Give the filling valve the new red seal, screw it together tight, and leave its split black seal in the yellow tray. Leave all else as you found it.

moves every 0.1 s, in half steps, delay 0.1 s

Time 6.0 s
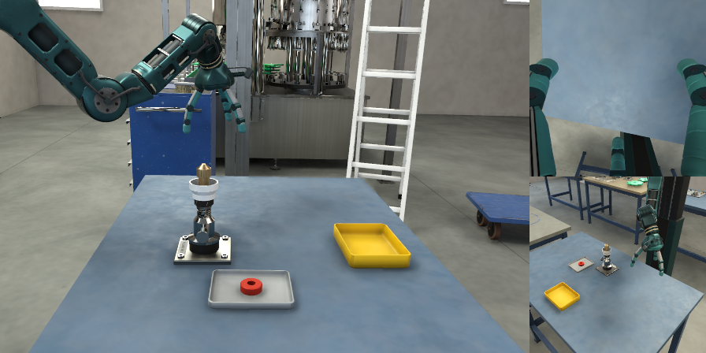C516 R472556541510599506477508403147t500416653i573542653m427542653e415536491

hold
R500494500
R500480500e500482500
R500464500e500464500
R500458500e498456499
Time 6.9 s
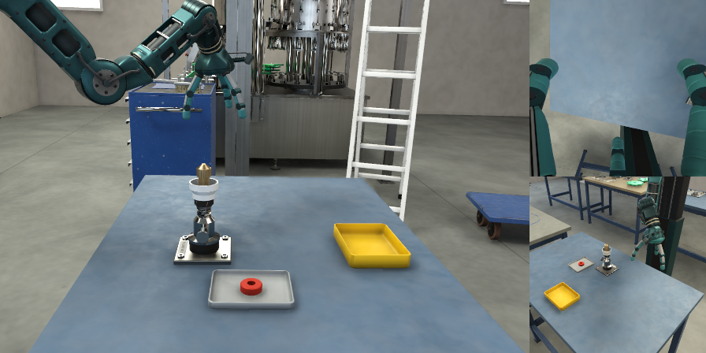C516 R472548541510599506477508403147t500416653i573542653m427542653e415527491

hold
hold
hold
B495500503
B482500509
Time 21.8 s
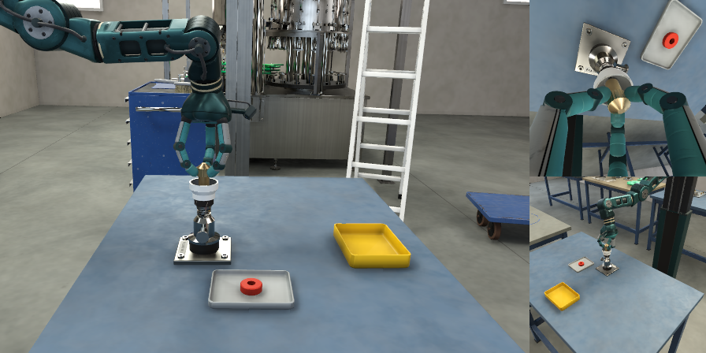C516 R472565461503596474510474404020t500482650i516509651m484509651e406498461

R498494496497382501500t500535476i459476460m542475458
R499494495498384499500t500538471i456475453m545474451
R499496495498382499500
R501496494497382501500
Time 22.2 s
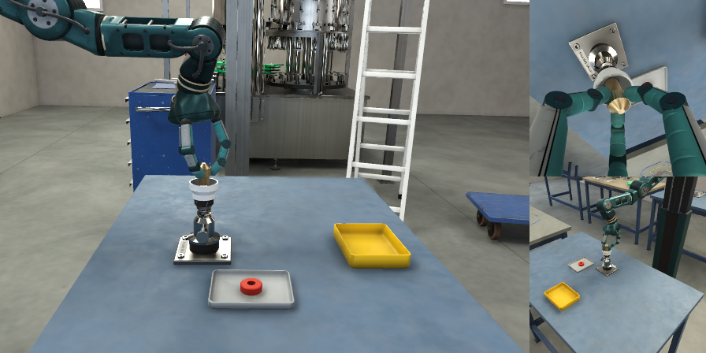C516 R471565461522597486579474445020t500482650i516509651m484509651e407495461

R501494494497382501500
R503494495498382499500
R503494495498384499500
R505494496498382499500
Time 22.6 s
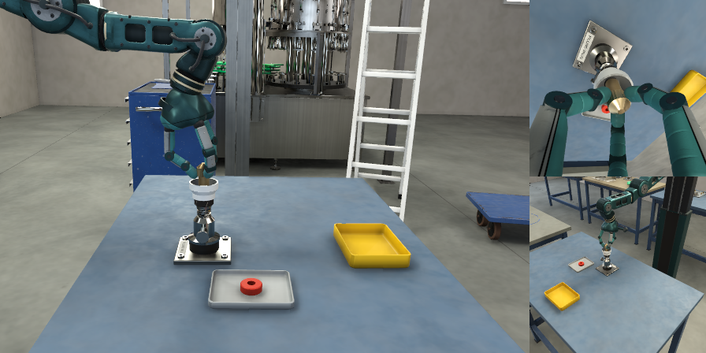C516 R471565461524597507594475525020t500482650i516509651m484509651e408493462

R505494496499382497500
R506494497499382497500
R506494497499382497500
R507494500499382497500
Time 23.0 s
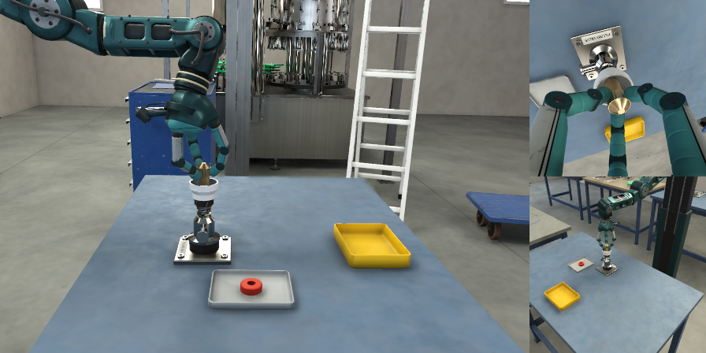C516 R471565460511597523543474587020t500482650i516509651m484509651e407497462

R507494500499382497500
R506494501500382500500
R505494503500382500500
R505494503501384498500
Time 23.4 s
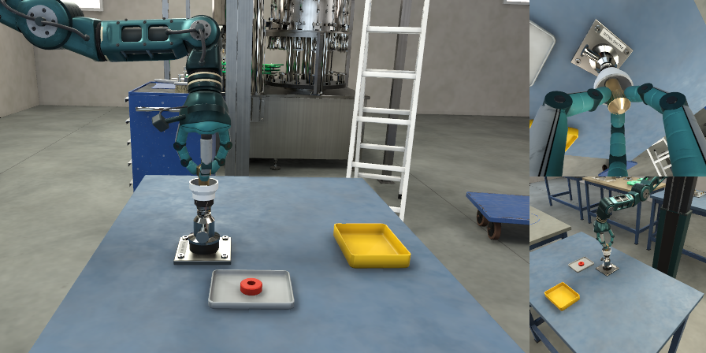C516 R472565460489597523462474589020t500482650i516509651m484509651e405500463

R505494503501386498500
R502494504501398498500
R502494504500420500500
R502494501502454501500
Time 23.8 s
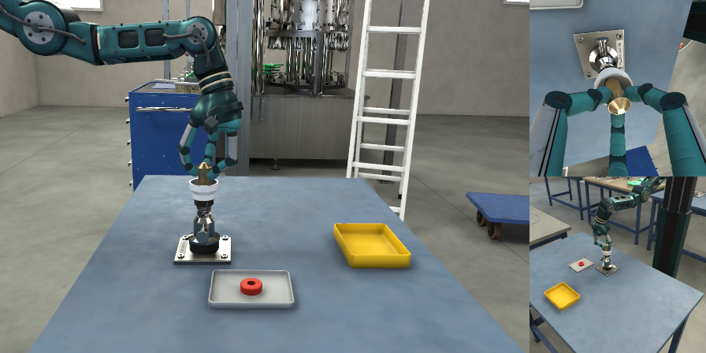C516 R472565460476597509410475537020t500482650i516509651m484509651e404503462

R502494501502482501500
hold
hold
R500494500500504500500t500530481i463479468m538478466
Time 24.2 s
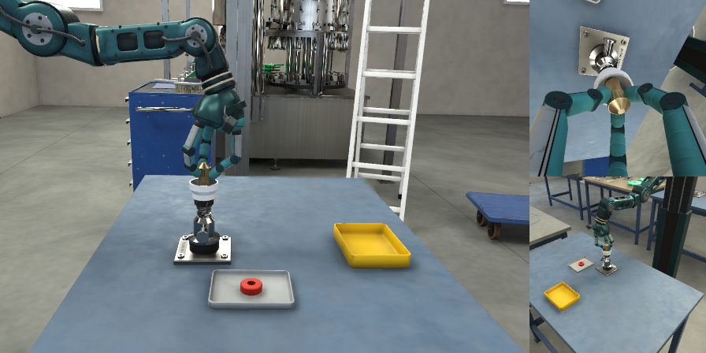C516 R472565461475597505406475523020t500482650i516509651m484509651e404503462

R500494500500508500500t500511495i485492492m515491492
R500494500502512501500t500499500i500500501m500500501
R500496500502518501500t500499500i501500500m499500500
R500498500502540501500t500499499i501500499m499500499
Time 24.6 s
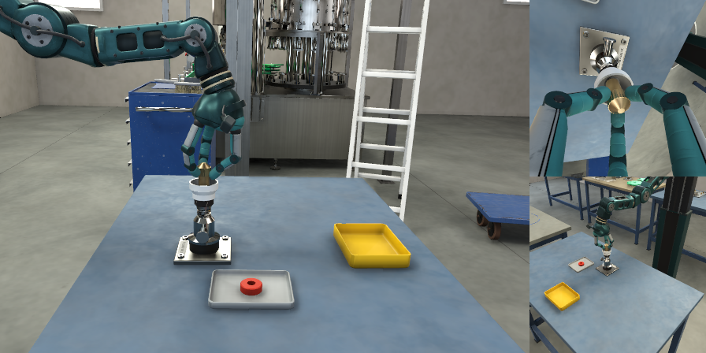C516 R472564461476597507407475529024t500480651i518510652m482510653e404503462

R497500498501566503500t500498500i500500499m499500499
R495502497501592503500t500494500i504502499m495503499
R494502499500608500500t500489501i509505500m491505500
R494502499500616500500t500491501i509505500
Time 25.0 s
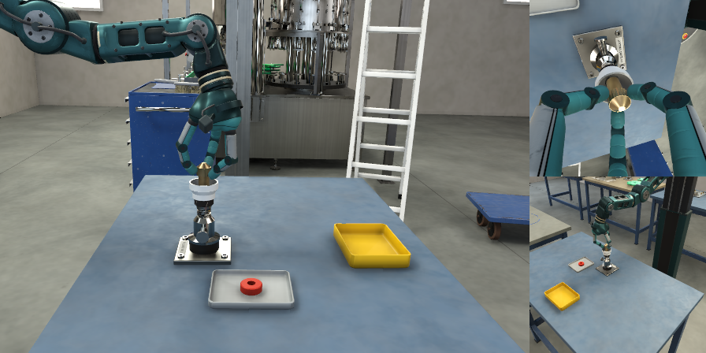C516 R472564460483597519435474571031t500476651i521512651m479512651e404501462

R496502500500618500500t500494502i506503501m495503501
R496500500500618500500
R497500501500618500500
R497500501500616500500
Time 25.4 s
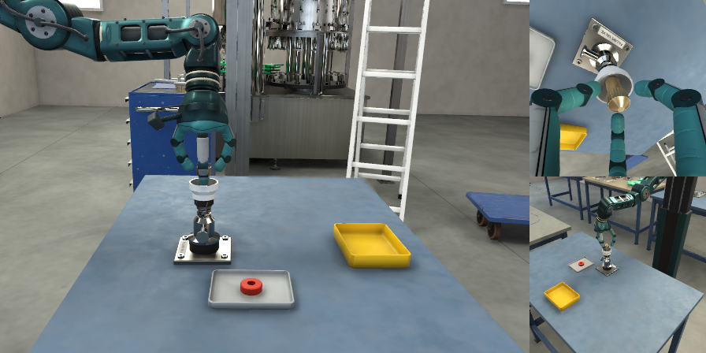C516 R472564460504597525511474596047t500468653i528516652m472516652e406499463

R496500502500618500500
R496498502502618501500
R497498501502618501500
R499500502500618500500
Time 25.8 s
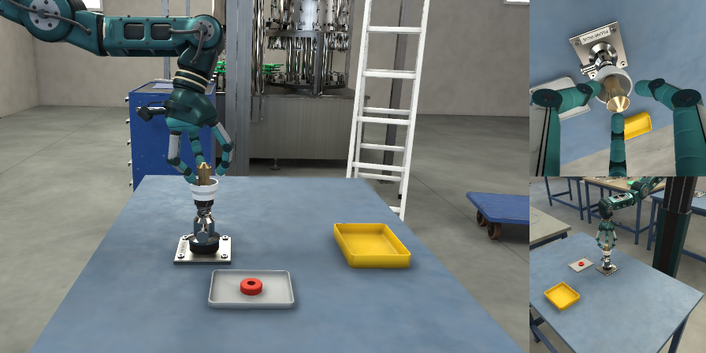C516 R472564461522597514580474554047t500468653i528516652m472516652e408495462

R499500502500616500500
R499500502500616500500
R501498503501618498500
R501498503501618498500
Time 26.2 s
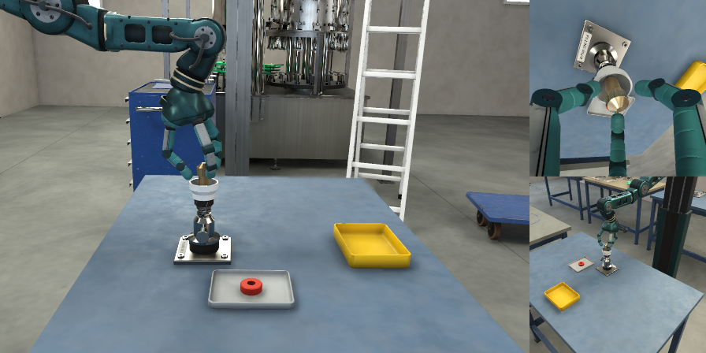C516 R472564461525596492593473475047t500468653i528516652m472516652e408494462

R502500501503618499500
R503500499503618499500
R503500499500618500500
R503502499500618500500
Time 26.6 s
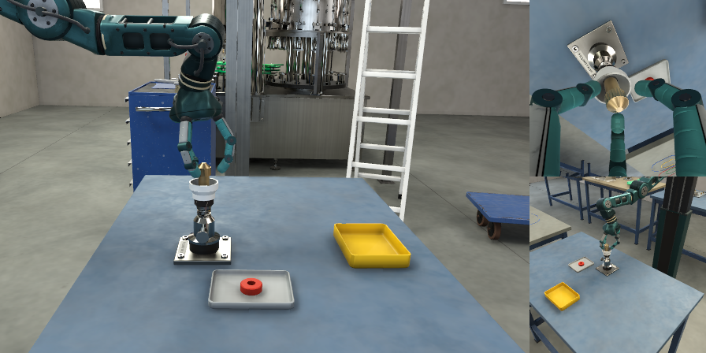C516 R472564461512596476541473413047t500468653i528516652m472516652e407497461

R504500500501618498500
R503500499501618498500
R501500498501618498500
R501500498501616498500
